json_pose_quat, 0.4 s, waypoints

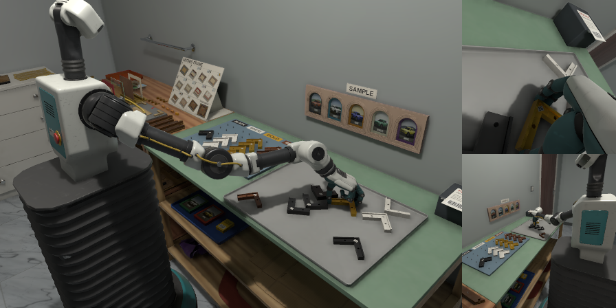R 588 -620 19, 2 -2 -100, 62 -78 2, 69, tips 15 5 125, 24 89 125, 7 89 125, -10 40 63, -21 39 57. Base. Camera -324 -1116 754, 57 67 -47, 74 -67 -6
{"arm": {"position": [0.588, -0.620, 0.019], "rotation": [0.011, 0.945, 0.328, 0.005], "gripper": 0.069, "thumb": [0.015, 0.005, 0.125], "index": [0.024, 0.089, 0.125], "middle": [0.007, 0.089, 0.125], "ring": [-0.010, 0.040, 0.063], "little": [-0.021, 0.039, 0.057]}, "base": [0.000, 0.000, 0.000]}

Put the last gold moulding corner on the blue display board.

{"arm": {"position": [0.589, -0.620, 0.022], "rotation": [0.013, 0.946, 0.325, 0.004], "gripper": 0.055, "thumb": [0.017, 0.042, 0.118], "index": [0.023, 0.069, 0.124], "middle": [0.005, 0.070, 0.122], "ring": [-0.010, 0.040, 0.058], "little": [-0.021, 0.040, 0.053]}, "base": [0.000, 0.000, 0.001]}
